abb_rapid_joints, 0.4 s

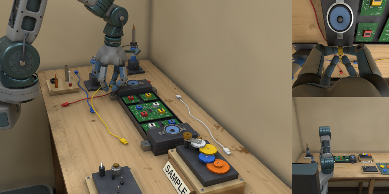R joints 37 -50 13 117 -2 55 149, 492 -16 834, -11 0 -99, -68 -73 7, 20, tips 0 -21 157, 22 0 157, 0 18 156, -18 0 156. Torso joints 494. Base. Camera 236 -1133 1359, 30 84 -45, 94 -33 3
MoveAbsJ [36.6,-50.4,13.4,117.2,-2.3,55.3,148.6], vmax, fine, tool0;
g_MoveTo 20.3;
Set_thumb [0.0,-21.3,156.8];
Set_index [21.8,0.0,156.5];
Set_middle [0.0,18.0,155.8];
Set_ring [-18.0,0.0,155.8];
Set_torso [494.5];
Set_base [0.0,0.0,0.0];

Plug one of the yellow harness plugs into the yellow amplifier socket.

MoveAbsJ [37.8,-54.1,8.4,123.2,0.4,47.8,149.0], vmax, fine, tool0;
g_MoveTo 18.7;
Set_thumb [0.0,-20.0,156.3];
Set_index [19.0,0.0,155.4];
Set_middle [0.0,17.7,155.7];
Set_ring [-17.7,0.0,155.7];
Set_base [-0.1,0.0,0.0];
